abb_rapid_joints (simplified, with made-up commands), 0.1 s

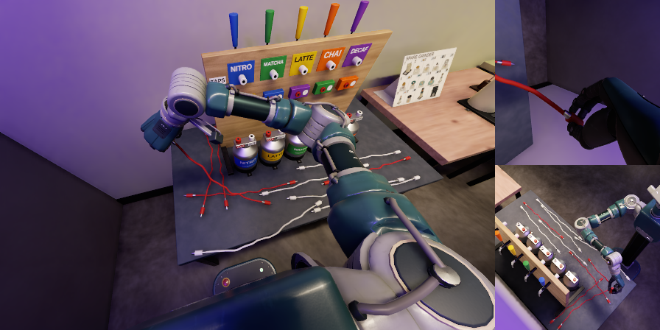R joints 74 24 -68 109 69 -69 -57, 522 108 347, 69 11 -71, -44 85 -30, 11, tips 15 35 123, 24 62 125, 5 61 124, -10 43 56, -22 42 51. Torso joints 731. Base. Head -16 56. Camera 122 -22 720, 53 -16 -83, -28 -96 0
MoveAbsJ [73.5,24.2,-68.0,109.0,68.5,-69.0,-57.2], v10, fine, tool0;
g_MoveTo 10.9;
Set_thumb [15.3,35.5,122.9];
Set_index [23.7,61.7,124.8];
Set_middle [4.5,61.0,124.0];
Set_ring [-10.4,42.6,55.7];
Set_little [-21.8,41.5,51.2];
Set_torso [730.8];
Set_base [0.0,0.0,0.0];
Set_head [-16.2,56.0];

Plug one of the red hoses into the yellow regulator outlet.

MoveAbsJ [73.6,26.7,-68.0,108.3,65.8,-70.6,-53.2], v300, fine, tool0;
g_MoveTo 0.0;
Set_thumb [19.6,68.4,105.7];
Set_index [20.6,42.2,116.7];
Set_middle [4.9,44.7,115.7];
Set_ring [-10.6,42.8,55.3];
Set_little [-21.2,40.7,51.9];
Set_base [-0.1,-0.2,0.0];
